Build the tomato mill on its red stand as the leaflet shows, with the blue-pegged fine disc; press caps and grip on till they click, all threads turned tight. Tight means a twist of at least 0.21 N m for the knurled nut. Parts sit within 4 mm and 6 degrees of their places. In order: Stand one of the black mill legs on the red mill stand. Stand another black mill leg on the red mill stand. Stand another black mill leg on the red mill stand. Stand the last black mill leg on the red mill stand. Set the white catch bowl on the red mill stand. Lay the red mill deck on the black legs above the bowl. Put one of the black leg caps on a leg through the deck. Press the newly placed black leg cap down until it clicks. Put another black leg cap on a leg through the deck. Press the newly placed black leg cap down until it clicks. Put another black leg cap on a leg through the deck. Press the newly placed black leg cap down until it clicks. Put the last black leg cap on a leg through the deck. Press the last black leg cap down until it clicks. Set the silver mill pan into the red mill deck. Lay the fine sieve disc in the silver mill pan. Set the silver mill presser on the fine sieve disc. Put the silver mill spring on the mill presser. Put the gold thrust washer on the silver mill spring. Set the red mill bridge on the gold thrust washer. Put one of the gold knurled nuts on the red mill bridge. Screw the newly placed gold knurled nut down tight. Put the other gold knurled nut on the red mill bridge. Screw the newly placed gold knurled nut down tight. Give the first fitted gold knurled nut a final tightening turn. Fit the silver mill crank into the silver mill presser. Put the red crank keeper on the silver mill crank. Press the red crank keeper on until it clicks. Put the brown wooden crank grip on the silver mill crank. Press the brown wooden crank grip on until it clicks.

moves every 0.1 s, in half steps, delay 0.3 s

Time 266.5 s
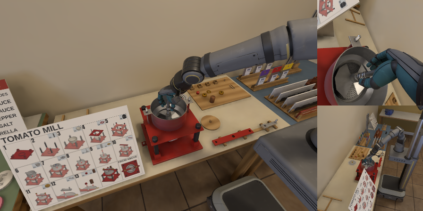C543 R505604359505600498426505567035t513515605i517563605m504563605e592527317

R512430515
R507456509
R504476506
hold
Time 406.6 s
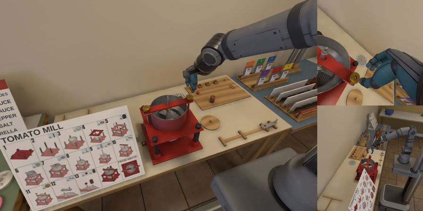C543 R533592370499600499479500598031t513518604i518561605m504561605e577511284

R619552548
R618550545503498499500
R622550540
R626550533
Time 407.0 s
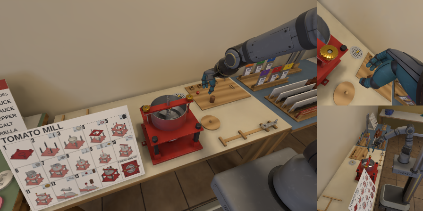C543 R552601378499600499477501597031t513518604i518561605m504561605e579511290

R631550526501498498500e523510550
R636552516e523512550
R637554507500496500500
R637556497
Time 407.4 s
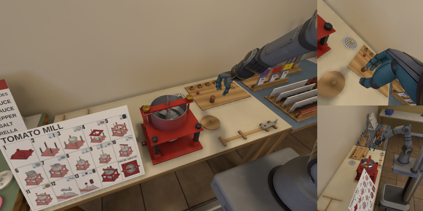C543 R571609382500600499476500597031t513518604i518561605m504561605e582512297

R636556486502496501500
R634558474
R629560464503496499500
R625564457
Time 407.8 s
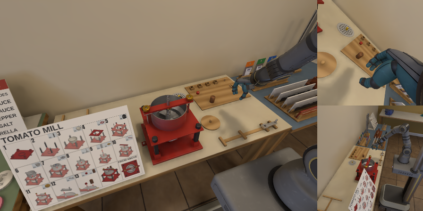C543 R593617382499600499475501597031t513518604i518561605m504561605e586515306

R621568451501496498500
R615570449
R606570452501496498500
R590564459
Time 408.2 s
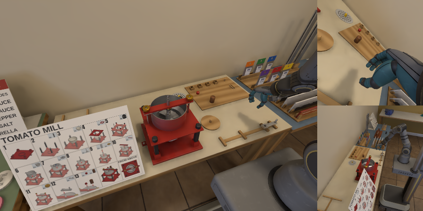C543 R612627375499600500473500596031t513518604i518561605m504561605e592519314

R570552469
R548538478
hold
hold
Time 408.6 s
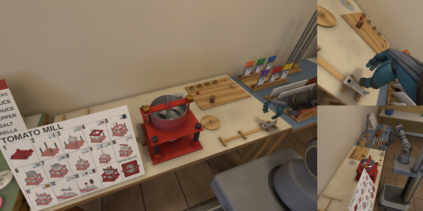C543 R627638368500600500471500596031t513518604i518561605m504561605e600526323

R504502499
hold
hold
R498504506498498499500
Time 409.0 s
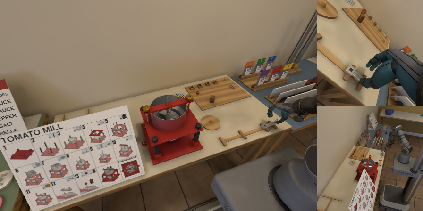C543 R631641366500600500471500596031t513518604i518561605m504561605e602529325

R495510509498496499500
R495522509
R498532506
R499542502
R499546502
R500544500
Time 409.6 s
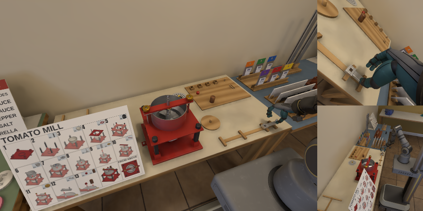C543 R630643367500600500470501595031t513518604i518561605m504561605e602531327

R500538500
R500528500
R499518502
hold
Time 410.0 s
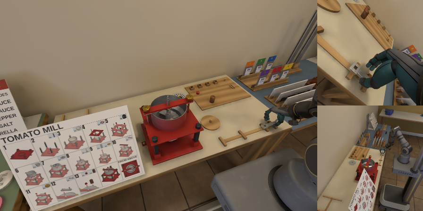C543 R630649368500600499469501595031t513518604i518561605m504561605e604536330

R500504500
hold
R500500500
hold
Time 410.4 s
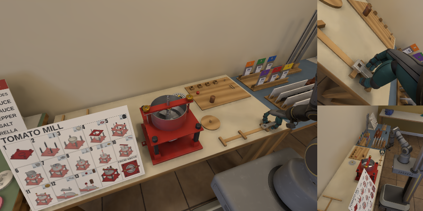C543 R630652368500600500469500595031t513518604i518561605m504561605e605537332

hold
hold
hold
R498500499
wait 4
Rt501511500i501492500m500491501
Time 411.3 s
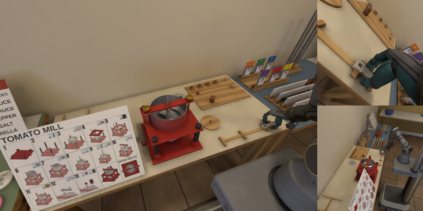C543 R630653367500600500469500595031t513518604i518561605m504561605e605537332

Rt501514501i501492501
Rt501513500i500492500m500490500
Ri499492499m500493499
Rt500509499i499492499m500490498
Rt501514497i499490499m500488497
Rt501520494i499489498m500487496
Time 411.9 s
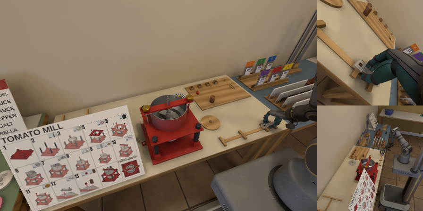C543 R630653367500600500469500595013t514528605i518554606m504553606e605537332

R500500500t500522492i499487496m500487494
Rt499523492
Rt499524492
hold
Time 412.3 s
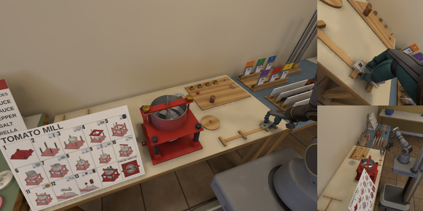C543 R630652368500600500469500595011t514527606i517551607m503549607e605537331

hold
R497484501
R495464502
R487434506
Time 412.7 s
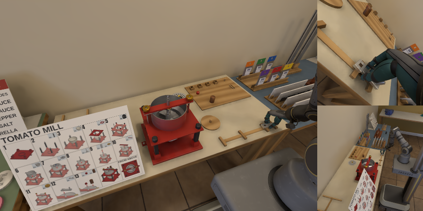C543 R630652367500600500469500595010t513527606i517551607m501549607e605537331

R475408510500498500500
R450396521
R426394531500496500500
R401402540
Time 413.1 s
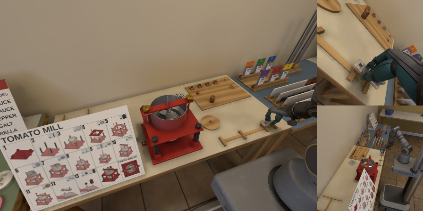C543 R629644368500600500469500595010t513527606i517551607m501549607e602531327

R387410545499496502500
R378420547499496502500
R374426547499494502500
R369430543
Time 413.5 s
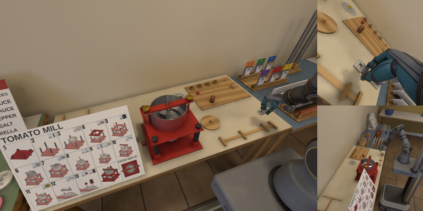C543 R615629374501600500468501595010t513527606i517551607m501549606e593520316

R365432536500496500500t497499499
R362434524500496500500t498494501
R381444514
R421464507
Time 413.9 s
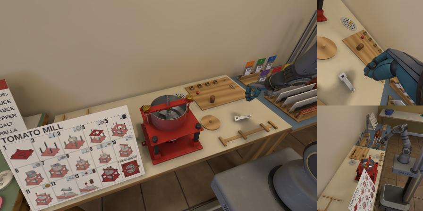C543 R595617381500600499465501594000t511538604i517545605m503541603e587515306

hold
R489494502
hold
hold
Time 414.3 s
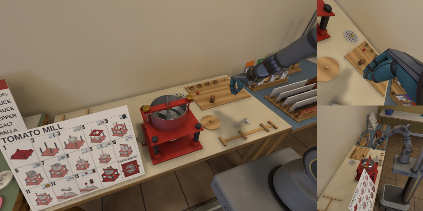C543 R580610383500600499464501593000t511533605i517541604m503539602e585513301

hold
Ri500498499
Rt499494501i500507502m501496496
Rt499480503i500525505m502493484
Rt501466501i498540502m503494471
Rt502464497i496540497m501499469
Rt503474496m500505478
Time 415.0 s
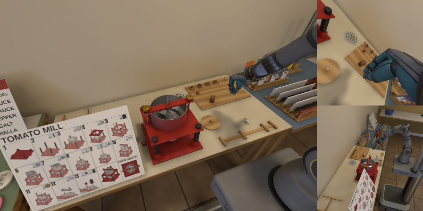C543 R580610383500600499464501593000t511530605i517544605m503537600e585513301

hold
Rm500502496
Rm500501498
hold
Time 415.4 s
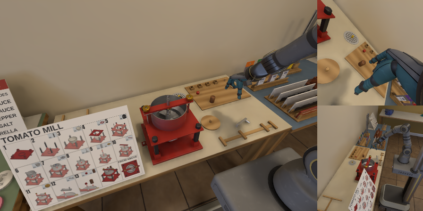C543 R580610383500600499464501593054t513493604i513584605m505535565e584513301

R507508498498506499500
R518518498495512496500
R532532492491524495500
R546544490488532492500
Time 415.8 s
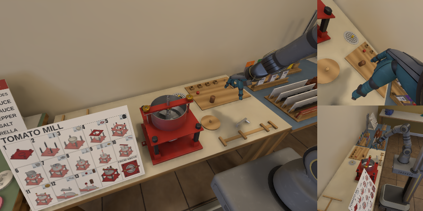C543 R580610383500600499464501593059t513490603i513586605m505537562e584513301

R555550489488540492500
R557552488491542490500
R560552487493544491500
R558550486494544492500
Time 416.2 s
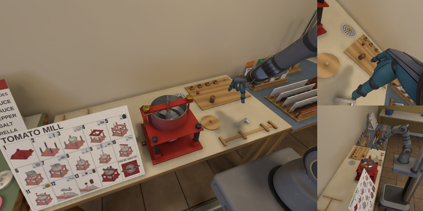C543 R586616381503600493479507598059t513490603i513586605m505537562e583514304

R560550487498544493500
R558550486500544494500e534510529
R556550484502544494500e569510526
R554544485506542496500e579512523
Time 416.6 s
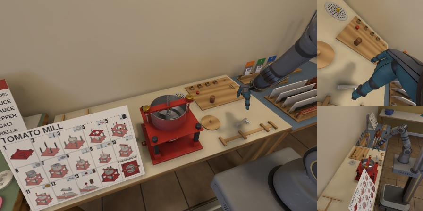C543 R595624379505599489503511599059t513490603i513586605m505537562e582516308

R551540488510542497500e575514522
R545538492513540498500
R540538495518540502500
R536538493520538505500
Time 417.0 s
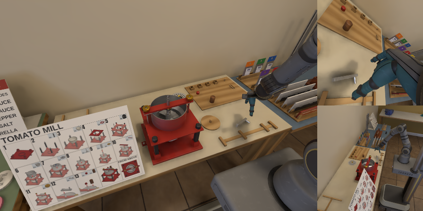C543 R604632376505599489527509596059t513490603i513586605m505537562e592518312

R530536493522536510500
R523534495523534512500
R514532496526532517500
R508530496527530520500
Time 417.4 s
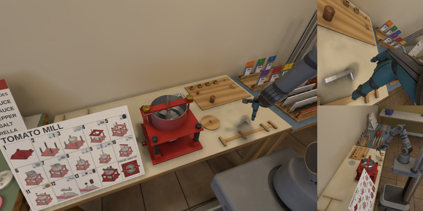C543 R610638375502600498546500589059t513490603i513586605m505537562e600521316

R501526496528528524500
R497524497527526526500
R491520497526524528500
R486518497526520530500
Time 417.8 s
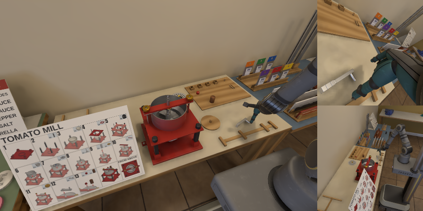C543 R612643375494599513561494579059t513490603i513586605m505537562e608526319

R482514498525518532500e557536501
R478512497524518534500
R475508498524516536500
R473506497521516537500
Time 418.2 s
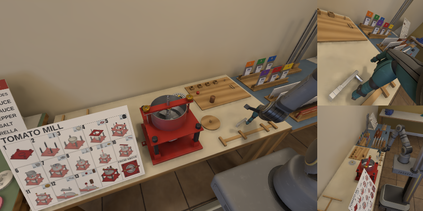C543 R609646375481594528571493570059t513490603i513586605m505537562e616531320

R473504497519514536500
R474502495517514536500
R478500497515512531500
R482500496512508525500
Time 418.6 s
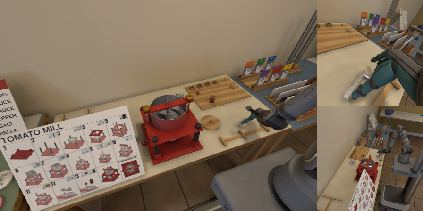C543 R605647375467585542578499563059t513490603i513586605m505537562e624536319

R488498498509506518500
hold
hold
hold
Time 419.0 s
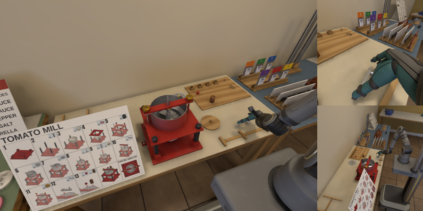C543 R602647375458576550581506559059t513490603i513586605m505537562e629540318

hold
R500514500
R500526500499498497500
R500534500
R499532502
